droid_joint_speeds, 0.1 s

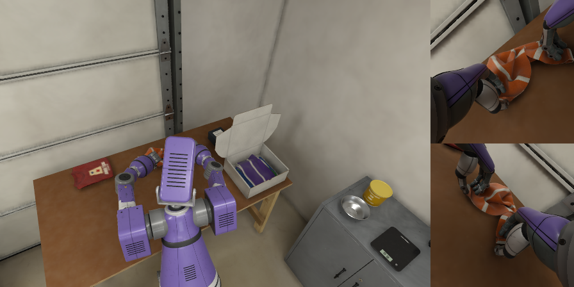R joints 96 18 -68 37 83 -47 -29, 710 -135 15, 1 0 -100, 80 61 1, 27, tips 15 27 124, 21 68 125, 4 69 124, -13 67 122. L joints 105 8 -99 52 51 -53 67, 695 31 14, 1 0 -100, -100 -10 -1, 18, tips 16 -33 123, 21 -65 125, 4 -67 124, -13 -65 122. Torso joints 408. Base. Camera -488 106 1390, 65 -28 -70, -32 -94 8

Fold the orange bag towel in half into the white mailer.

[0.00, 0.01, 0.00, 0.02, -0.01, 0.00, 0.01, 1.00, 0.007, 0.122, -0.057, 0.000, -0.069, -0.030, 0.000, -0.041, -0.020, 0.000, 0.000, 0.000, 0.00, 0.00, 0.00, 0.01, 0.00, 0.00, 0.01, 1.00, -0.003, 0.016, 0.007, 0.000, 0.000, 0.000, 0.000, 0.009, 0.003, 0.000, 0.009, -0.010, 0.000, 0.000, 0.000, 0.00]
